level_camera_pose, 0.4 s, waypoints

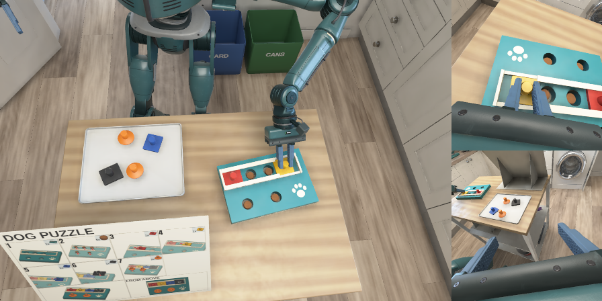R -582 634 595, 47 51 -72, -84 0 -55, 110. L 238 818 321, 14 70 -70, -98 0 -20, 20. Base. Camera 876, 6 91 40, 100 -7 0
R354658399547551428416500445110 L559705330514570430402500480020 B500500500

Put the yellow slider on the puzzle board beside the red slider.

R355658399 L548705327513571431402499480000
